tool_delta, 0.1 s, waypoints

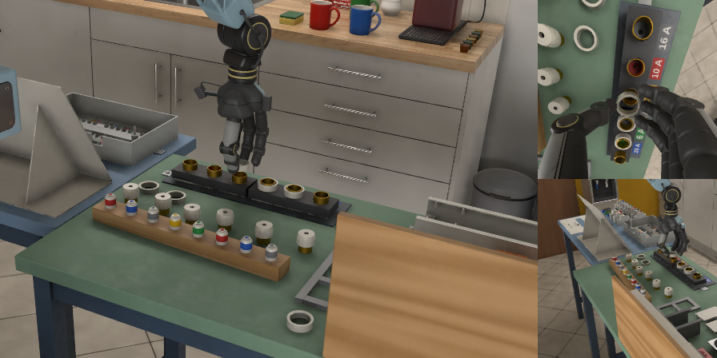R -29 656 1491, 0 100 0, 34 0 94, 39, tips 0 -30 175, 30 25 177, 0 32 179, -30 25 177. Camera 742, 2 43 90, 100 -5 0

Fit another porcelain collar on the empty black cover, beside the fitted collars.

R499503503500500508486t500505499i500500500m500490498r500500500
